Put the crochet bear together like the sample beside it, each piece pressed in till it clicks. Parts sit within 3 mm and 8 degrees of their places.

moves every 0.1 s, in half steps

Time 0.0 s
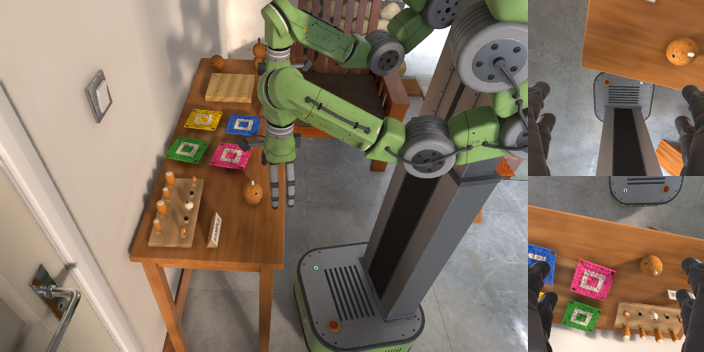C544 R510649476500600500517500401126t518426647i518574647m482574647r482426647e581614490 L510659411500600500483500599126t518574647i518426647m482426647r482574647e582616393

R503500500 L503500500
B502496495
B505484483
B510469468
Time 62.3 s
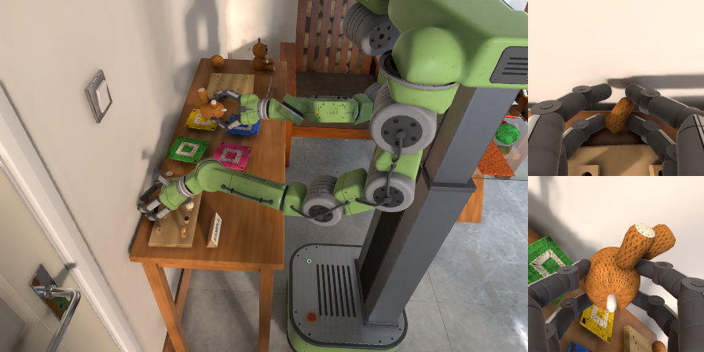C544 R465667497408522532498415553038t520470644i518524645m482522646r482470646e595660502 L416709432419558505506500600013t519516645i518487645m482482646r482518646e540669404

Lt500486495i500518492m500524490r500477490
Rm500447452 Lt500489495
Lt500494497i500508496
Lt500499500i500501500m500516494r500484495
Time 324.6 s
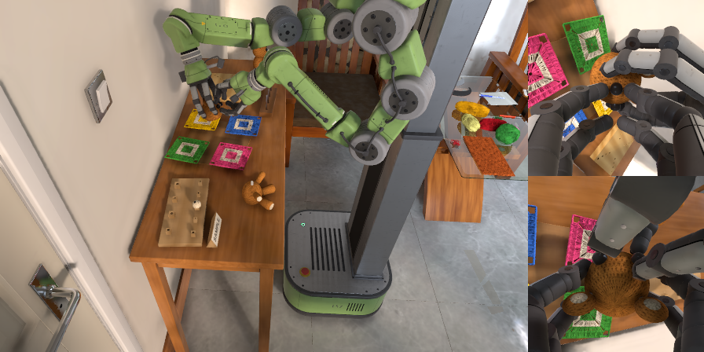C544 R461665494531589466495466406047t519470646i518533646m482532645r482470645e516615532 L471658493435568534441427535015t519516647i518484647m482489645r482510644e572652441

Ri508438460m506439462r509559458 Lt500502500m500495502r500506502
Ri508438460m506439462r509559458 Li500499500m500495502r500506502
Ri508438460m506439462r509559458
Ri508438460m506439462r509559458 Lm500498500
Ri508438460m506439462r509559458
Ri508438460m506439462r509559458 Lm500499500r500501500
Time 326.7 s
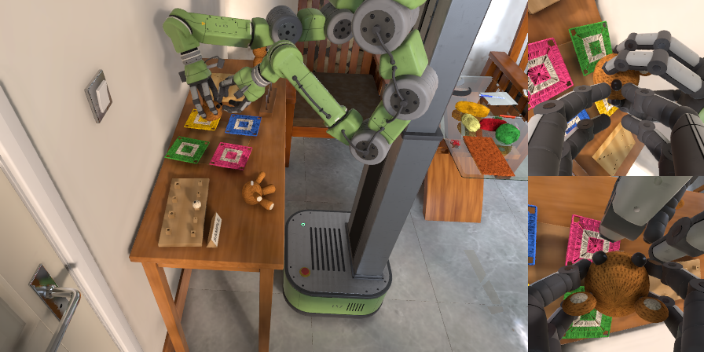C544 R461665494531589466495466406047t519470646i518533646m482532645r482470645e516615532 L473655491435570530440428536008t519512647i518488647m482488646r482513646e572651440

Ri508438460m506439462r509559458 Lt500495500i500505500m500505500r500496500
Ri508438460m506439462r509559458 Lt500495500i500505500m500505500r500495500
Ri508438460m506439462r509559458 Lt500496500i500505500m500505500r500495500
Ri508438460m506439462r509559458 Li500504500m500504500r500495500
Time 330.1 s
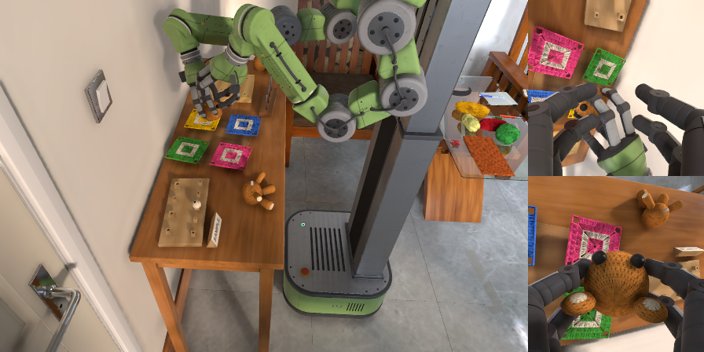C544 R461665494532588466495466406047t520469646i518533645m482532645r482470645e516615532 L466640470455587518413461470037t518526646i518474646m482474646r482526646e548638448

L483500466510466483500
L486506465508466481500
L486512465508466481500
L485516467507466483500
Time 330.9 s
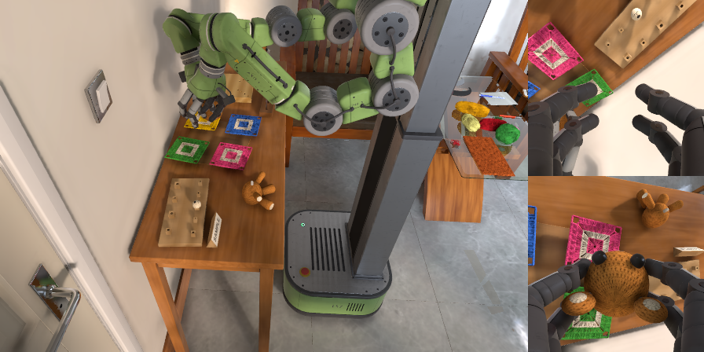C544 R461665494532588466495466406047t520469646i518533645m482532645r482470645e516615532 L458646456472596510432488428037t518526646i518474646m482474646r482526646e538632446

L486538465504464484500
L486542465503464485500
L486550468502464487500
L486556468499464487500
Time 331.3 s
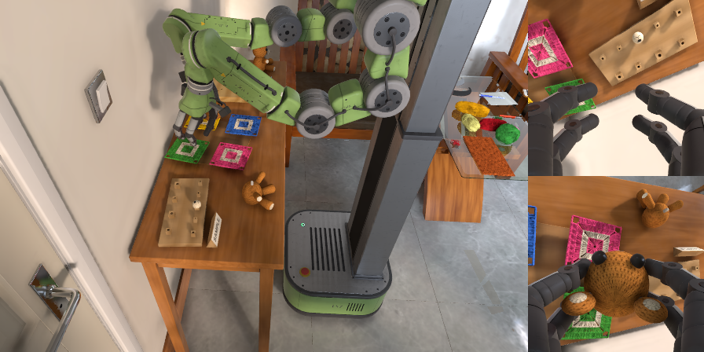C544 R461665493532588466495466406047t520469646i518533645m482532645r482470645e516615532 L455656448481598507452497412037t518526646i518474646m482474646r482526646e533634445

L485562467498464486500
L485564467498464486500
L485566467499464487500
L486568465499464487500
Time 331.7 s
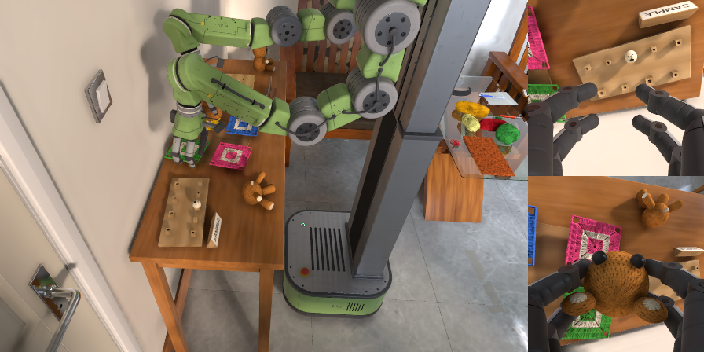C544 R461665493532588466495466406047t520469646i518533645m482532645r482470645e516615532 L452669441491600502476500403037t518526646i518474646m482474646r482526646e528639443

L485572467499462487500
L488574469497464488500
L490572476499474492500
L495566486498484496500
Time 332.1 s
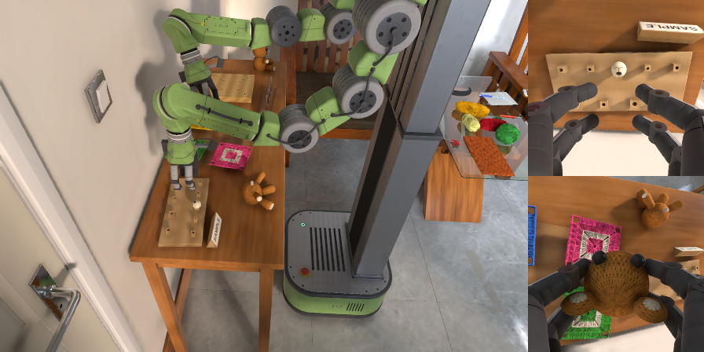C544 R461665493532588466495466406047t520469646i518533645m482532645r482470645e516615532 L449685435500600501500501400037t518526646i518474646m482474646r482526646e523643441

L499548494
L503528500
L503510502
L503502502
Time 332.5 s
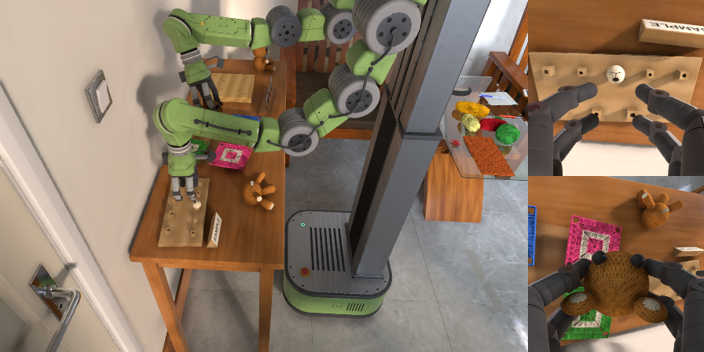C544 R461665493532588466495466406047t520469646i518533645m482532645r482470645e516615532 L448693434500600500504500400037t518526646i518474646m482474646r482526646e524645441

hold
hold
L502506501
L502518501
L503534502
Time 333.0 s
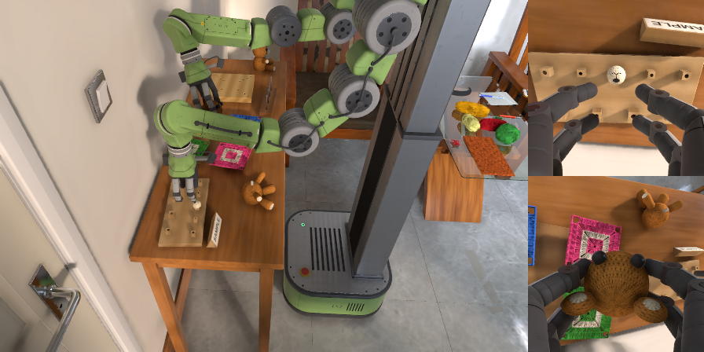C544 R461665493532588466495466406047t520469646i518533645m482532645r482470645e516615532 L448695434500600500503500400037t518526646i518474646m482474646r482526646e524646441

L503546502502500501500
L503548500
L503542500
L502528501
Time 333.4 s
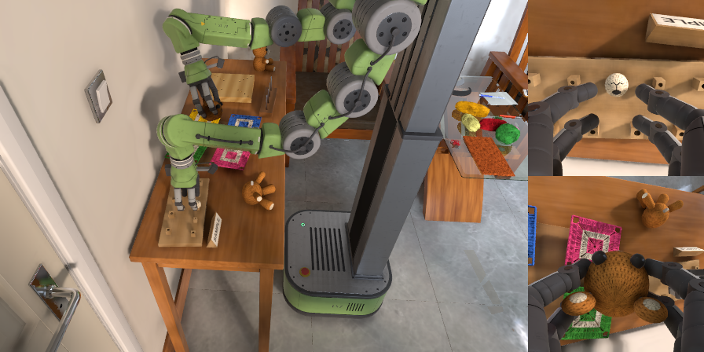C544 R461665493532588466495466406047t520469646i518533645m482532645r482470645e516615532 L448704434500600500503500400037t518526646i518474646m482474646r482526646e525647441

L502516501
L502506501
hold
hold
hold
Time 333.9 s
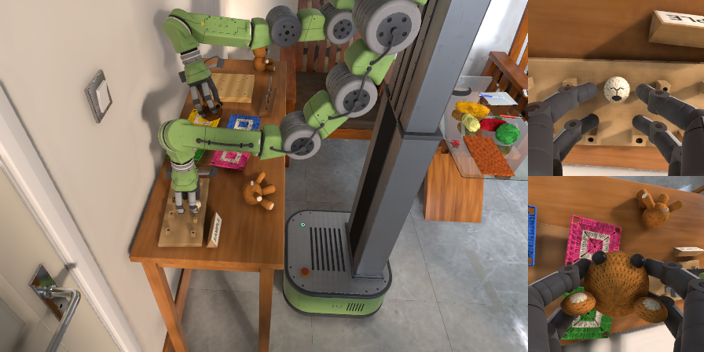C544 R461665493532588466495466406047t520469646i518533645m482532645r482470645e516615532 L448707434500600500503500400037t518526646i518474646m482474646r482526646e525648441

Lt500495500i500505500m500505500r500495500
Lt500489500i500511500m500511500r500490500
Lt500489500i500511500m500511500r500489500
Lt500498500i500502500m500501500r500498500
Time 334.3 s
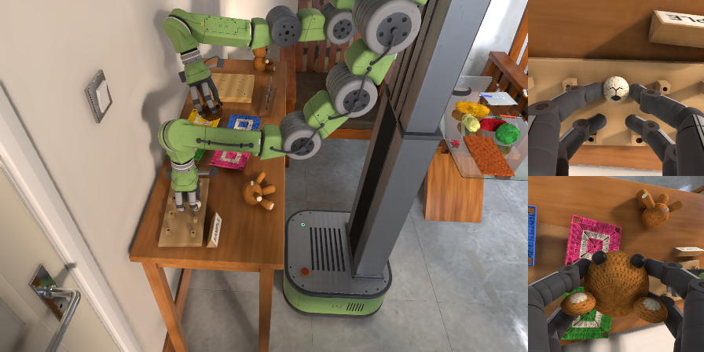C544 R461665493532588466495466406047t520469646i518533645m482532645r482470645e516615532 L448707434500600500503500400023t518519647i518480647m482484646r482517646e525648441

Lt500497498i500505498m500503498r500497498
Lt500494497i500510496m500507497r500493497
Lt500492497i500513495m500511496r500490496
Lm500508497
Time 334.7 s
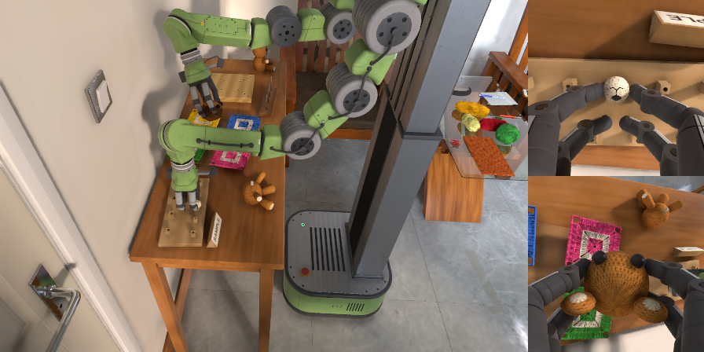C544 R461665493532588466495466406047t520469646i518533645m482532645r482470645e516615532 L448707434500600500503500400021t518518646i518482646m482490643r482510643e525648441

Lt500490497i500513496m500506498r500494498
L503494500
L503490500r500498500
L502488501
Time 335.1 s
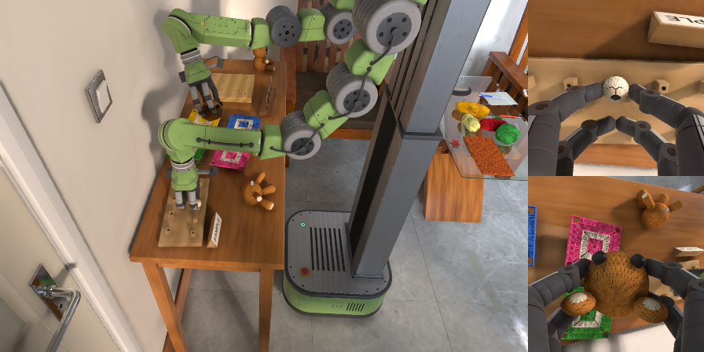C544 R461665493532588466495466406047t520469646i518533645m482532645r482470645e516615532 L448706434500600500503501400021t518518646i518481646m482493642r482507642e525648441

L502488501
hold
hold
Lt500493497i500512496m500500501r500501500
Lt500496499i500508498m500496502r500505502
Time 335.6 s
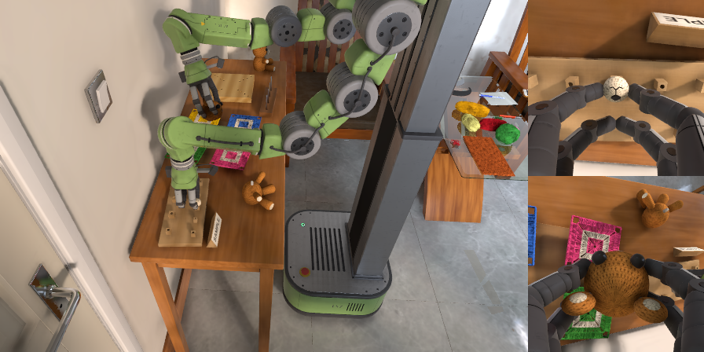C544 R461665493532588466495466406047t520469646i518533645m482532645r482470645e516615532 L448705434500600500503500400021t518518646i518481646m482493643r482507643e525648441

L502494501i500506498m500495502r500506502
L503486502
L505472504499502502500r500502501
L509452509499502504500
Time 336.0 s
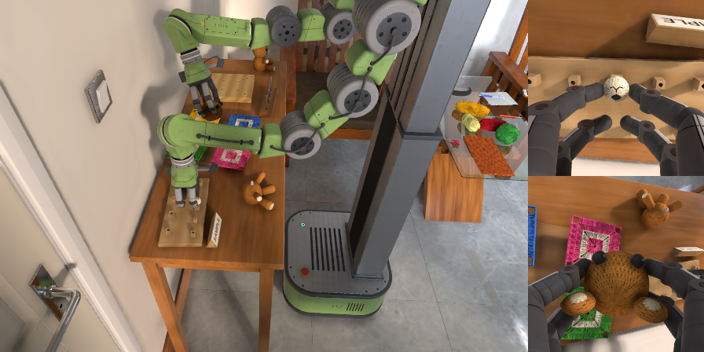C544 R461665493532588466495466406047t520469646i518533645m482532645r482470645e516615532 L448702434499600500503500400022t518518647i518481646m482489645r482513644e526647441

L515442521498504513500
L526440539497508525500i500507498r500499500
L535448550494510533500t500494498i500508498m500502499r500498499
L540456554494510535500t500493498i500510497m500503499r500497499
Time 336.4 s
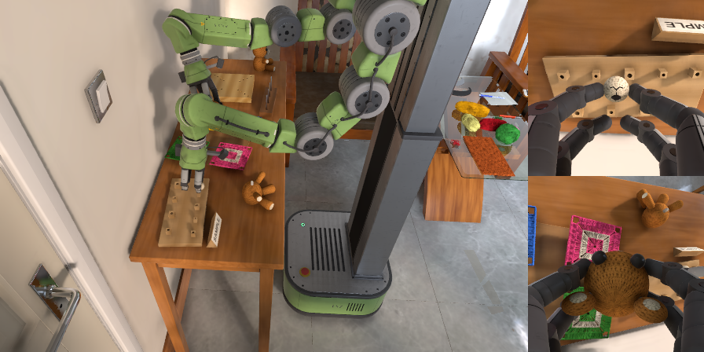C544 R461665493532588466495466406047t520469646i518533645m482532645r482470645e516615532 L452690441484599498498498400022t518518647i518481646m482488644r482512645e537651444

L540464554495510538500t500492497i500511496m500504498r500496498
L537470554495510538500t500491497i500512496m500504498r500495498
L537470554495510538500i500514495m500504498r500495498
L537470554496512536500r500497499
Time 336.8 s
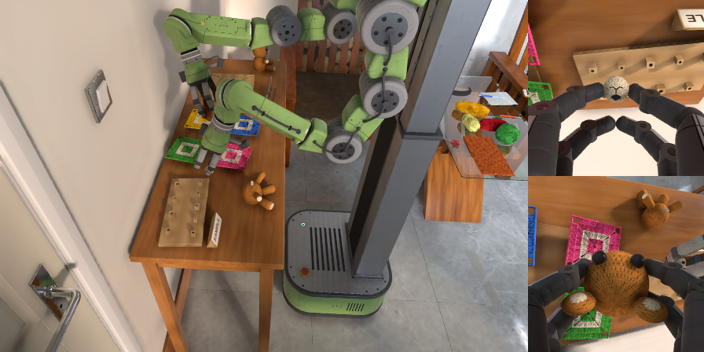C544 R461665494532588466495466406047t520469646i518533645m482532645r482470645e516615532 L459683451458591496492492401021t518518646i518481646m482493642r482508643e557655446

L537470554496512536500
L537470554495512538500
L537470554495510538500
L536470553495510538500
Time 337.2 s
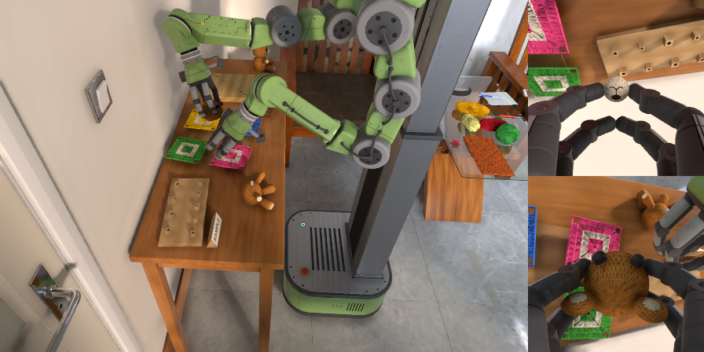C544 R461665494532588466495466406047t520469646i518533645m482532645r482470645e516615532 L466676462435576497487486402021t518518647i518481646m482493642r482507643e575656441

L537470551495512538500
L537472551495512538500
L536472553495512538500
L536472553495512538500
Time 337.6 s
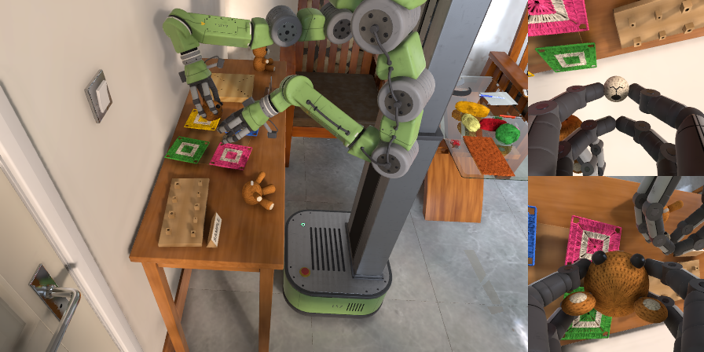C544 R461665494532588466495466406047t520469646i518533645m482532645r482470645e516615532 L473670473417556500485478404021t518518647i518481646m482493642r482507643e586653429

L536470553495512538500
L536472553495510538500
L533472553495510538500
L530472554495512538500
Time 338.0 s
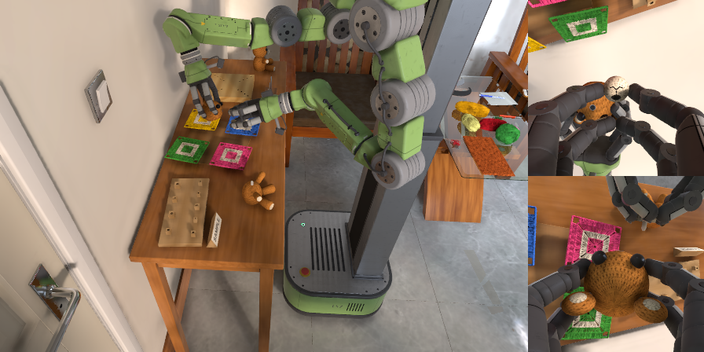C544 R461665493532588466495466406047t520469646i518533645m482532645r482470645e516615532 L480663484405532505484470406021t518518647i518481646m482493642r482507643e582651417

L517474549495510534500
L496484539496508526500
L481492526498506516500t500492497i500511497m500500501r500501501
L478498514t500495498i500507498m500496502r500505502
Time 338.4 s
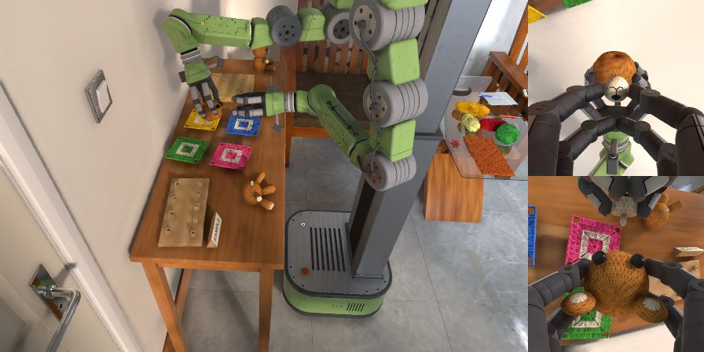C544 R461665493532588466495466406047t520469646i518533645m482532645r482470645e516615532 L480659492402514511485465408021t518518647i518481646m482493643r482508643e578653418

L485500504499500502500t500496498i500506498m500495502r500506502
L494500501i500506498
hold
Lr500501500
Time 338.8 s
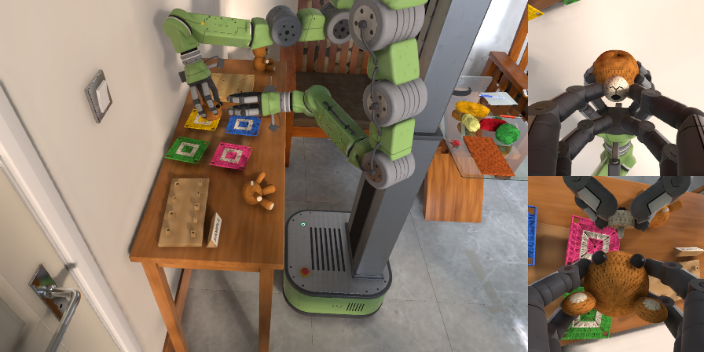C544 R461665493532588466495466406047t520469646i518533645m482532645r482470645e516615532 L477659493401513511485464408022t518518646i518481647m482488644r482513645e578653420

hold
L500498500
hold
L494500501501502498500
L489500502
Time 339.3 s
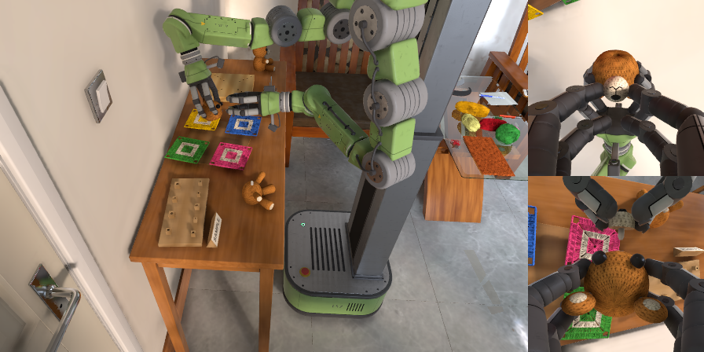C544 R461665494532588466495466406047t520469646i518533645m482532645r482470645e516615532 L477659493402514511484465408022t518518646i518481647m482488644r482513645e579653420

L486500502
L486502502
L488500503
L492500501
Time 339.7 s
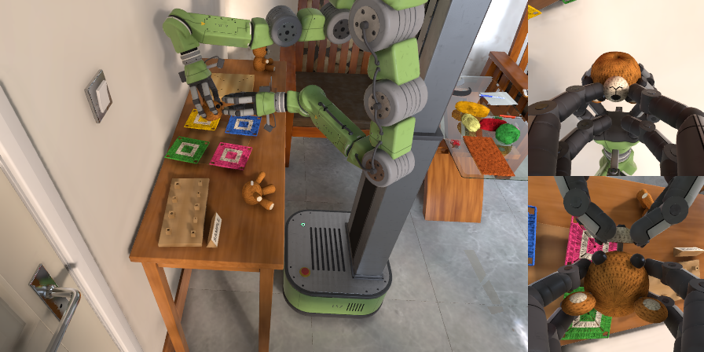C544 R461665494532588466495466406047t520469646i518533645m482532645r482470645e516615532 L473660493402514512484465408022t518518646i518481647m482488644r482513645e579654423

L497500500
L500500500
hold
hold
Lt500490497i500514495m500507497r500492497
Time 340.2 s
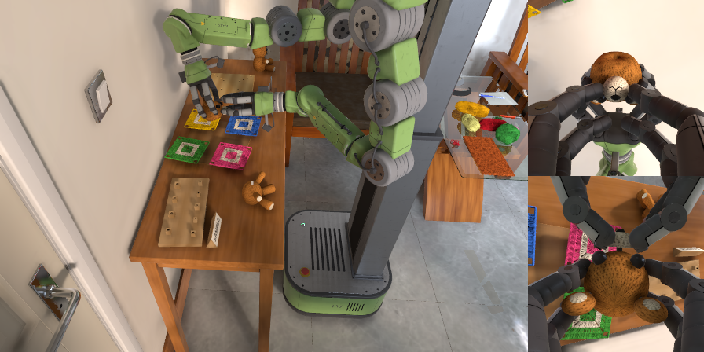C544 R461665493532588466495466406047t520469646i518533645m482532645r482470645e516615532 L473660493402514512484465408022t518518646i518481647m482488644r482513644e579654423

Lt500483493i500525489m500518492r500481492
R503498500 L499498502t500477490i500533483m500524487r500475487
R507500497 L494500501i500533483r500481489
R508500496 L492500501t500476489i500534483m500520489r500480489
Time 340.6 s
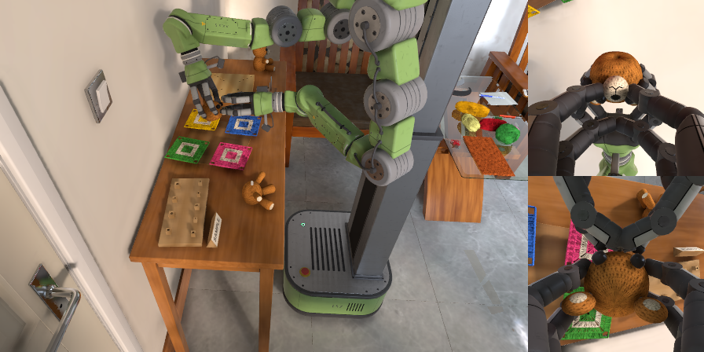C544 R461665493532589466495466406047t520470646i518533645m482532645r482470645e516615532 L472660493402514512484465408019t518516646i518482646m482495642r482506642e579654424

R511500495498500499500 L490498503t500475488i500537481m500522487r500478487
L488498503t500470484i500542475m500528482r500472482
R511500495498500496500 Lt500466480i500547468m500532476r500467476
R512500494 Lt500463476i500551462m500536470r500463470
